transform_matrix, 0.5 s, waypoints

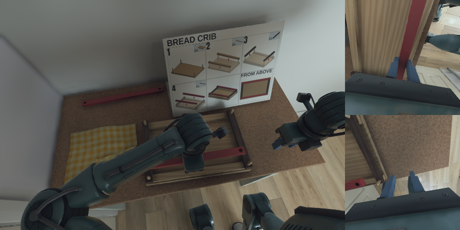R 321 -110 114, 0 0 -100, -6 -100 0, 38. L 340 184 102, 0 0 -100, -100 5 0, 22. Base. Camera 208 243 639, 48 -7 -88, -19 -98 -3
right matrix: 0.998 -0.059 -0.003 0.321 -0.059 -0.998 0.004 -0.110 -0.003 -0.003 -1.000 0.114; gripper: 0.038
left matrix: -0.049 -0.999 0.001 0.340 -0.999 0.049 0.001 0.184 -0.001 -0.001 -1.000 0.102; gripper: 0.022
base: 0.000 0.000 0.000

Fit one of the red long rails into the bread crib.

right matrix: 0.998 -0.059 -0.003 0.321 -0.059 -0.998 0.004 -0.110 -0.003 -0.004 -1.000 0.114
left matrix: -0.061 -0.998 0.000 0.308 -0.998 0.061 0.000 0.154 0.000 0.000 -1.000 0.099; gripper: 0.000
